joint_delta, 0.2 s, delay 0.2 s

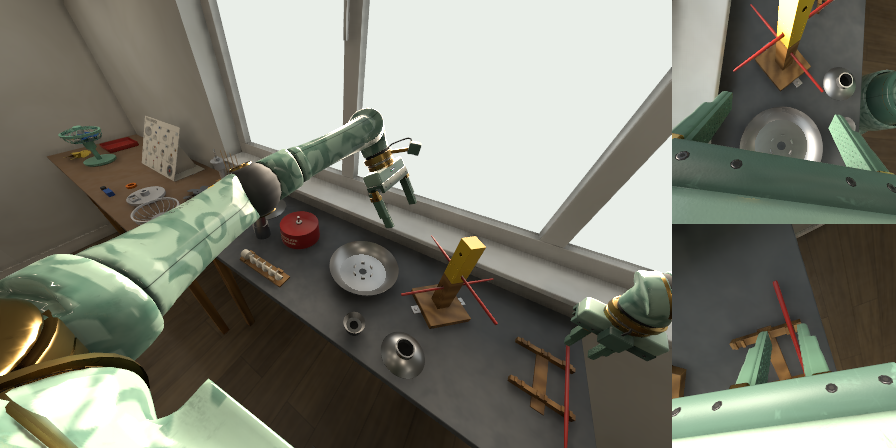R joints 83 39 -99 58 -115 82 13, 580 -353 857, 1 -2 -100, -28 -96 2, 30. L joints 87 19 -65 48 136 -108 -41, 614 108 1055, -9 -55 -83, -98 21 -3, 110. Torso joints 349. Base. Camera 137 40 1395, 67 36 -65, 47 -88 0

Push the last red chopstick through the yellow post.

R480500508479515468437500 L500500500501500500501500
